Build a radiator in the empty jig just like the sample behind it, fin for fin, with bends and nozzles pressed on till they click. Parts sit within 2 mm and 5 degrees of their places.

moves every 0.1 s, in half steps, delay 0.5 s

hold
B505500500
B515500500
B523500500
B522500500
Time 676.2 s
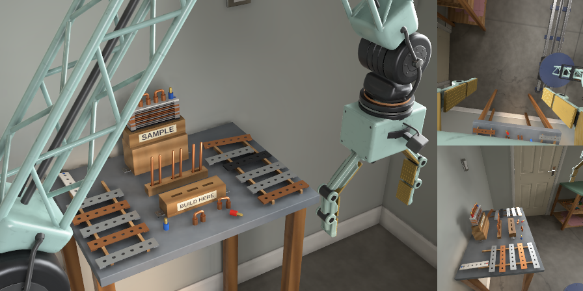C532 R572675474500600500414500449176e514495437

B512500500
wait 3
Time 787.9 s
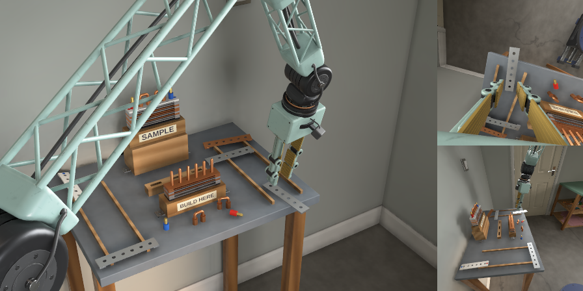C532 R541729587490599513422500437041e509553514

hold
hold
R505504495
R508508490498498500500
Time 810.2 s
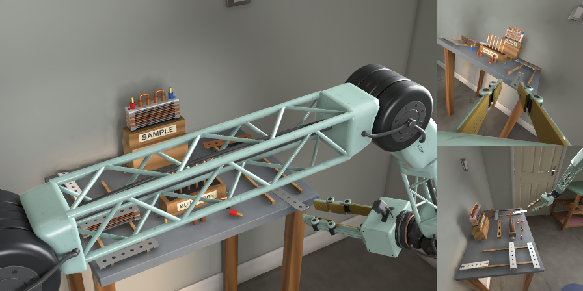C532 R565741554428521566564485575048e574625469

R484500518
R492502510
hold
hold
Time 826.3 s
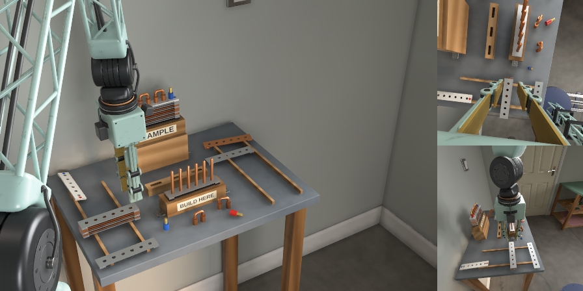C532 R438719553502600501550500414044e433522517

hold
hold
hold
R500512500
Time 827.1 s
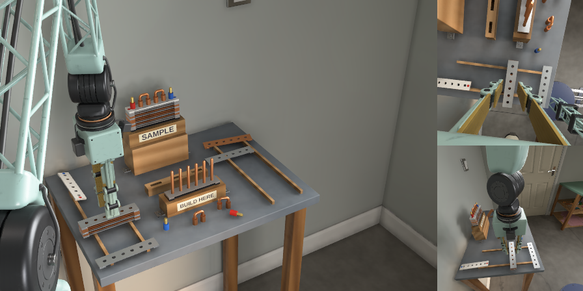C532 R429726548500600500550500414044e429526520

R500528500
R500516500
R500510500
R500504500
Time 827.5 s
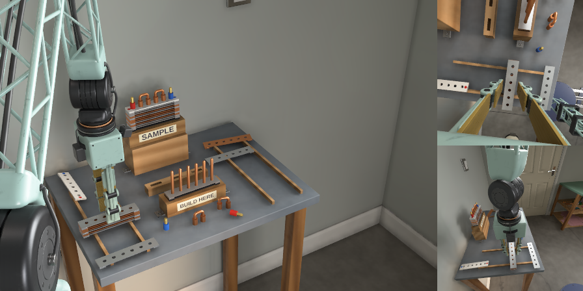C532 R429732548500600500550500414044e429533525

hold
hold
R500500500500500500478
hold
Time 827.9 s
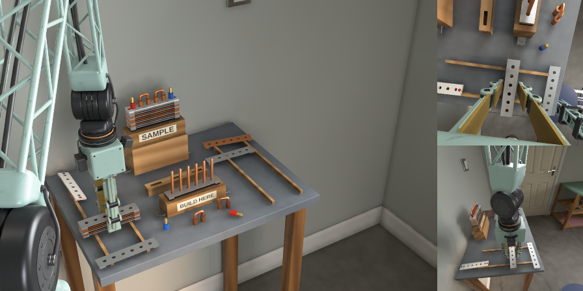C532 R429737548500600500550500414044e429537528

hold
hold
hold
hold
hold
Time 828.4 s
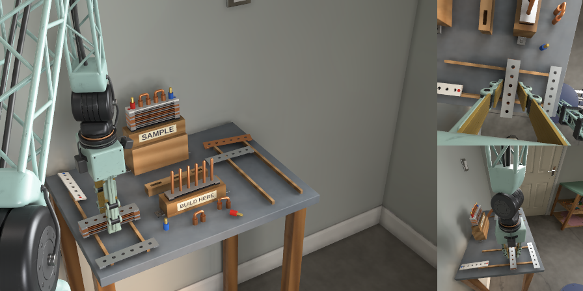C532 R429738548500600500550500414043e429537528

hold
R500498500
R500488500
R500474500
R500454500
R500438500
R504422501
R512414505
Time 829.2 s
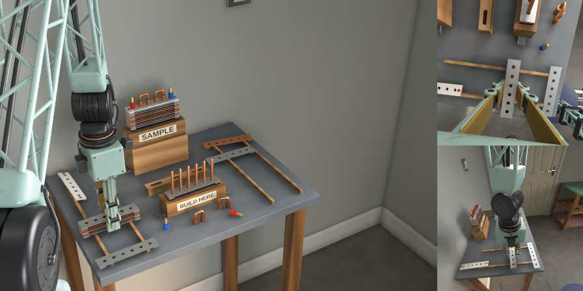C532 R429738548500600500550500414031e429536528

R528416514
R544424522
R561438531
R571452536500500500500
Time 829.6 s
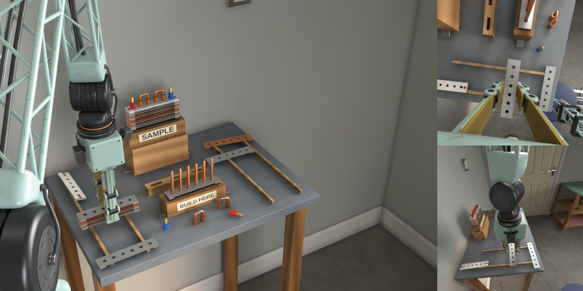C532 R429727548500600501550500414031e429525520

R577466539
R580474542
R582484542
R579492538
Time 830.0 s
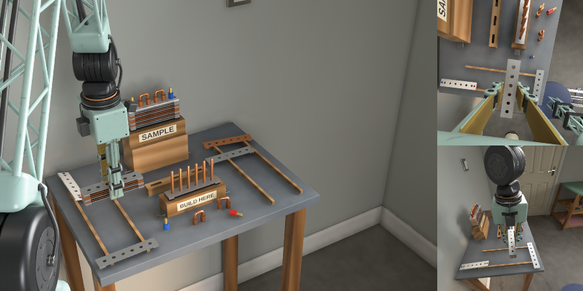C532 R436709552500600500551500414031e436514509

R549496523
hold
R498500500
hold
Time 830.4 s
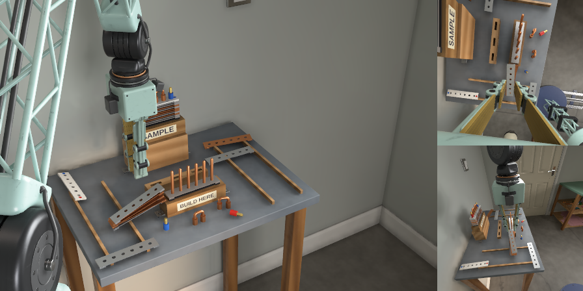C532 R453702560499600500551500414022e447513507

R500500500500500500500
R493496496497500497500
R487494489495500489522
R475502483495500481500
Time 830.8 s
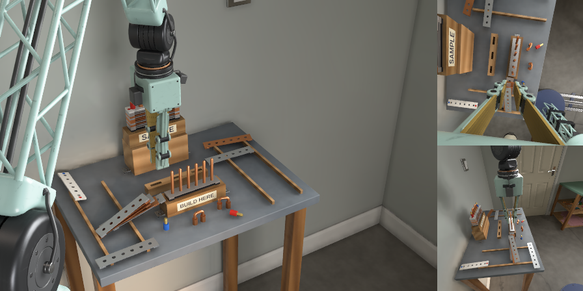C532 R461701564499600500551500414022e451514508

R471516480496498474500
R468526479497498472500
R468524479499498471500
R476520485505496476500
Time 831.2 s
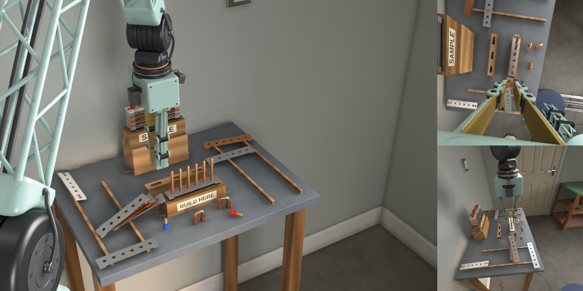C532 R460701564501600499550498414022e448513507

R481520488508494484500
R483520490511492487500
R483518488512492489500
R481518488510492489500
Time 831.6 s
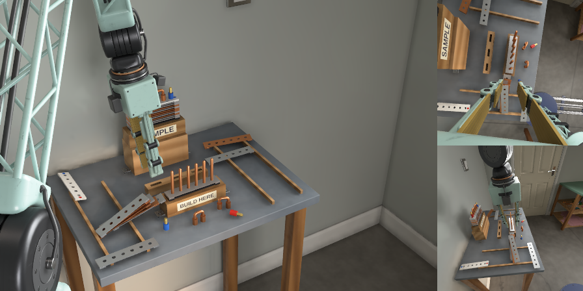C532 R454704560518598497550488414044e434515511

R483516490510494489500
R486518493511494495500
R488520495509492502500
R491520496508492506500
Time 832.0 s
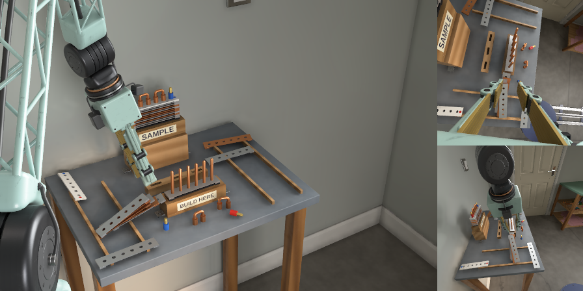C532 R450709557530595504553488416044e426517513

R490520494508492508500
R490518492508492508500
R490518494508492508500
R488518495506492509500
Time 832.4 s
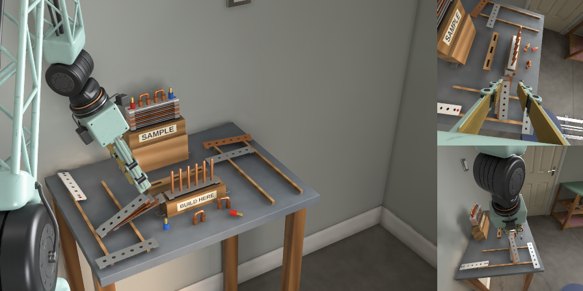C532 R447712555534593513556491418044e421520515

R493524498505494511500
R496526499502494510500
R500520500
R502508501501500504500
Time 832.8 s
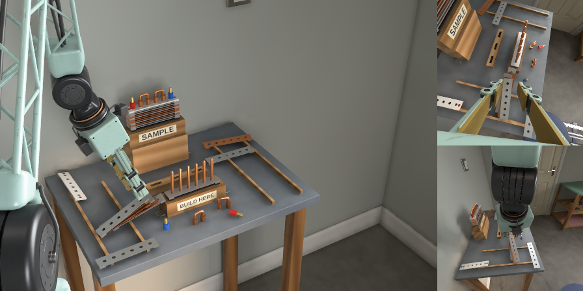C532 R445717554528594520561499421044e422522516

R503502503
hold
R498500500
hold
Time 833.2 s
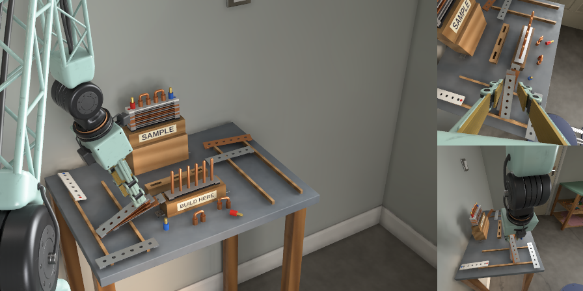C532 R443722553522595524565504424044e426525519

R500502500
R501512504497500495500
R502520508494502491500
R499522506494504493500
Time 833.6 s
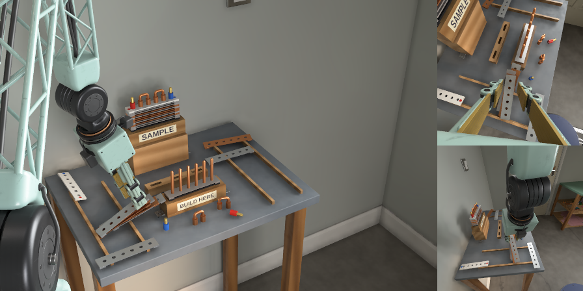C532 R443723554520595524564506424044e427525519

R503514503
R502506501500500500500
hold
hold
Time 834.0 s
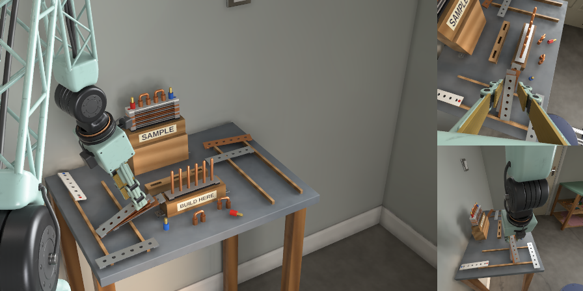C532 R444725554523595522564502424044e425528521

R500498500500500500478
hold
R500500500
hold
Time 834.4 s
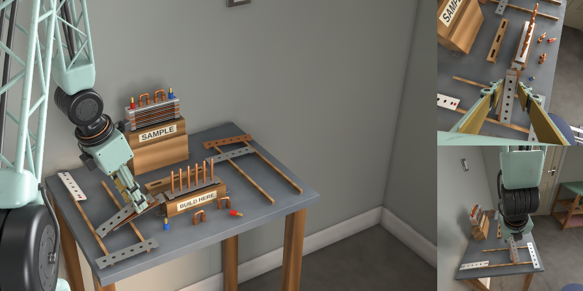C532 R444727555524595521564500423044e424530523

hold
hold
R500500500
R498492499
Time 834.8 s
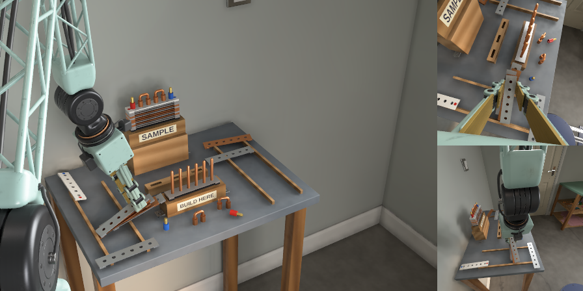C532 R444727555524595521564500423031e424529523

R498482499
R497476497
R497478497
R498486499
R500492498
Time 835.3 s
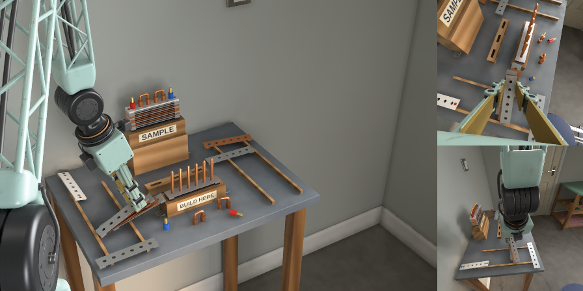C532 R444726555524595521564501423031e424529522

R500498500
hold
hold
R502484501500502498500
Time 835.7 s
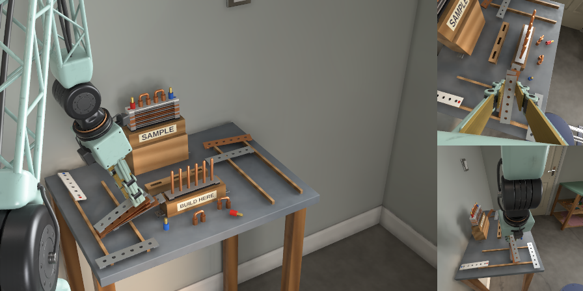C532 R443722554524595521564501423031e424525519

R507468502499504494500
R516462508498506490500
R528468514495508489500
R533470519495508489500
R533468519495508489500
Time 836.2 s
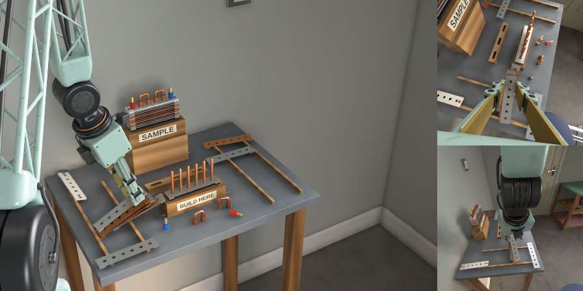C532 R443721554525595521563500423031e423524518

R535474518492510492500
R537480518489510497500
R538484522489510498500
R538484522489510498500
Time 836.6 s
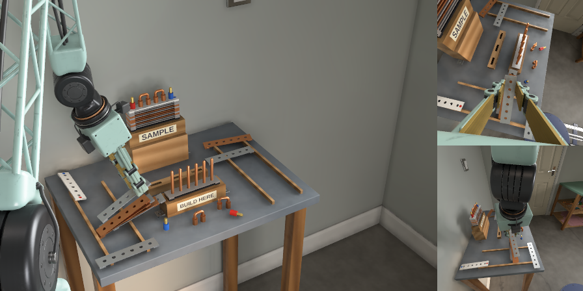C532 R448713557531593517560495420031e424519514

R543484523488508503500
R550484527488508511500
R555484530490508517500
R559484533493506520500
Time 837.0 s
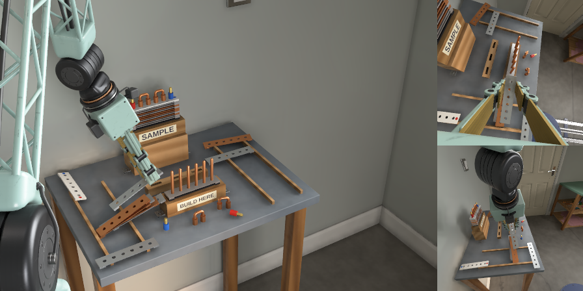C532 R456708561535593509554488417031e428518513

R566486535497504523500
R571488538501502529500
R576494543507500529500
R579500547510498526500
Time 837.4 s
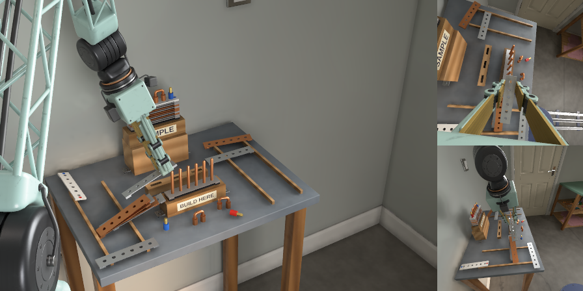C532 R465704566531595498549482414031e438519514

R564510534511498520500
R538520520509500512500
R514514507507500504500
hold
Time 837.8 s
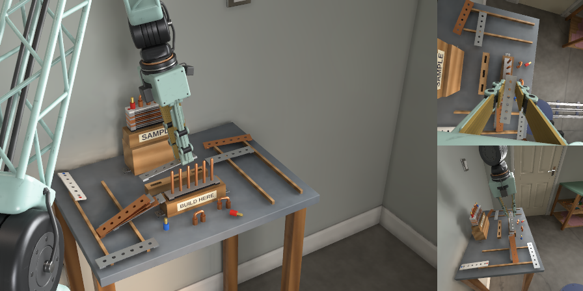C532 R479702574513599494549488414031e457521513

R500500498
hold
R500500500500500500500
hold
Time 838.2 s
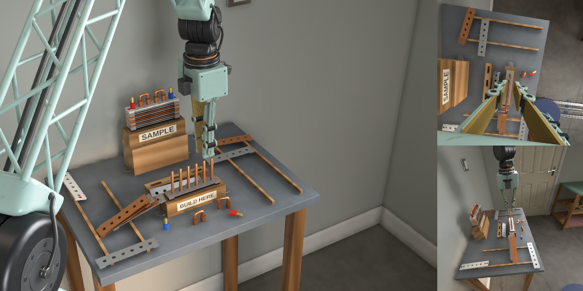C532 R491704581500600499550499414022e469526514

R498498500500506500540
R490498502500516500540
R481494505500532500540
R473494507500548500540
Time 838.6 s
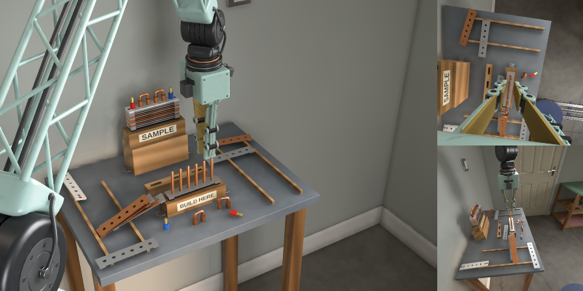C532 R491704580500600500551500414022e469525513

R467498508500560500540
R467502508500564500540
R466506506500566500540
R470510505500566500540
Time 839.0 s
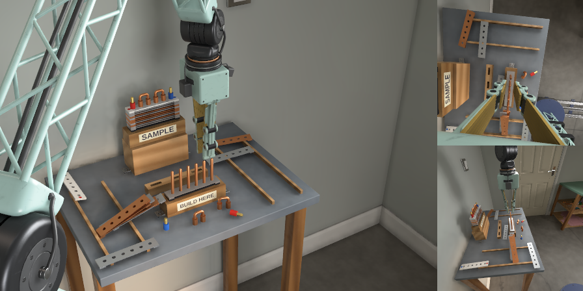C532 R489704581500600500543500410035e468525513

R472514505500566500540
R472516505500564502540
R474518504500564502538
R476520504500566500500
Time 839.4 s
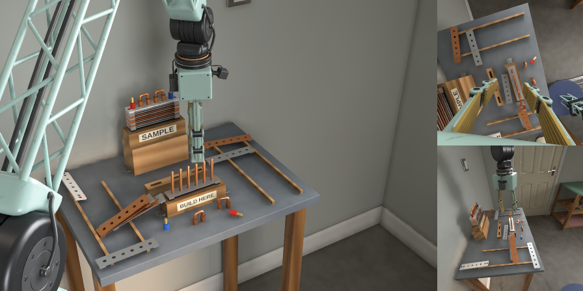C532 R483703582500600500499500400093e463524514

R476524504500566500500
R478528503500564500500
R482530502500554502500
R484528502500540502500
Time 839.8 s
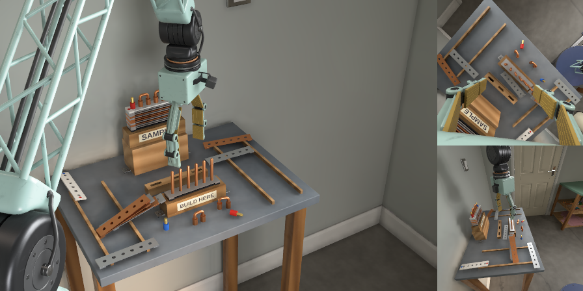C532 R476706583500600500451500413150e460526517

R484540502502524500500
R483566504502510500500
R484582504
R492580500
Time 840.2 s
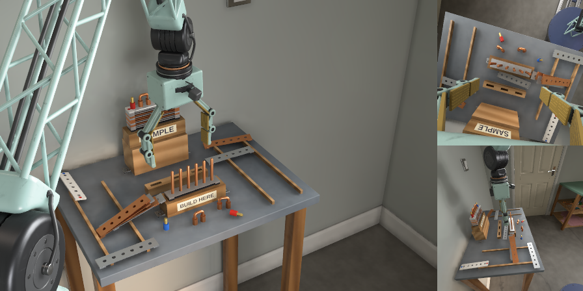C532 R472712584501600499415500447167e457530520

R496564499
R498550500
R500536500
R500520502
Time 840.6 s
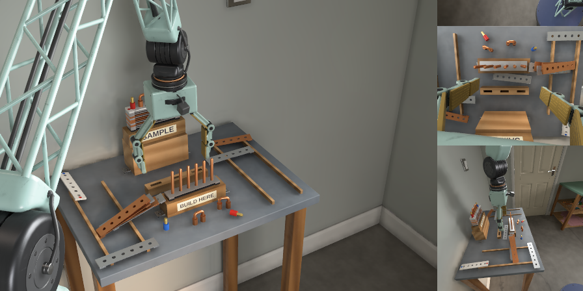C532 R468723585500600499408500462167e456539527

R500508500
hold
R500500500
hold
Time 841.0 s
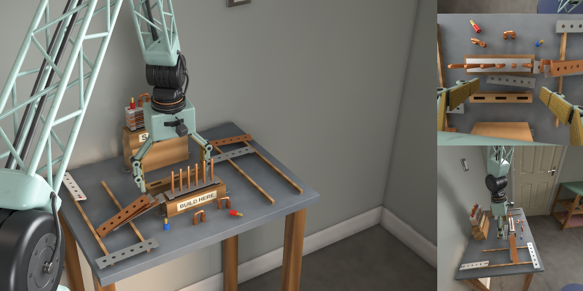C532 R467737585500600499408500461167e457548532

hold
R500510498
R500520498500498500500
R500524498
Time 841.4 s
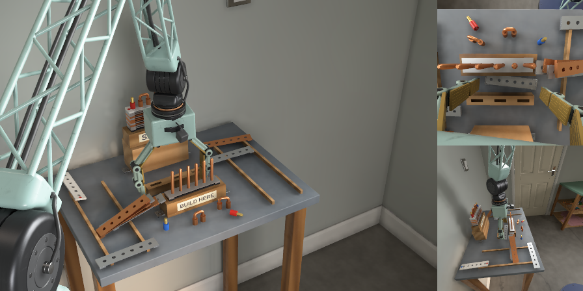C532 R467739585500600500408500461167e457549533

R500518498500498500500
R500512498
R500508500500500500480
hold
hold
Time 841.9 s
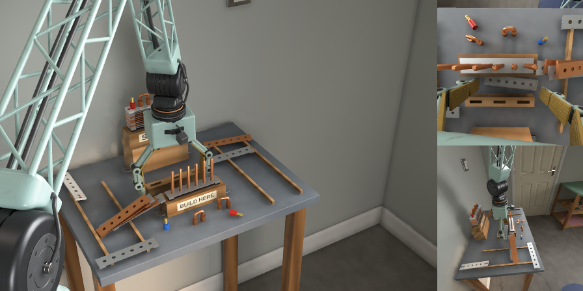C532 R467742584500600500408500460167e457551534

hold
hold
hold
R500498500
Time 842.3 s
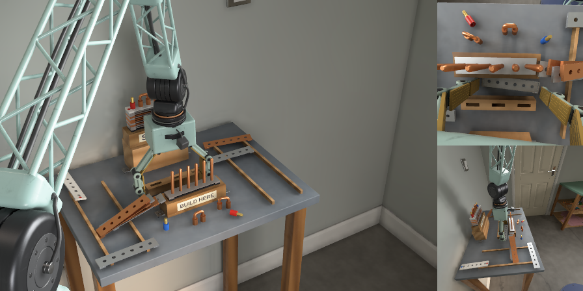C532 R467744584500600500408500460167e457553535

R499484502
R497468505
R503448512
R515438521
R543438533
